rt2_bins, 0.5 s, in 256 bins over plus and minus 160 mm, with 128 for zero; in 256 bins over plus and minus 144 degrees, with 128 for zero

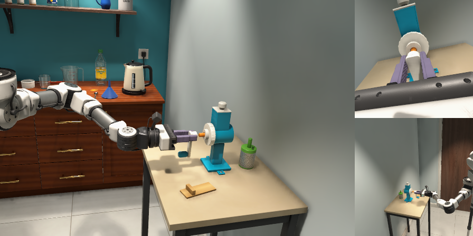R 822 -132 968, 97 -24 0, -24 -97 0, 27. Base. Camera 278 -955 1417, 47 80 -37, 87 -48 7

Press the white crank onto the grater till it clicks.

0 147 123 128 128 128 128 255 128 128 128
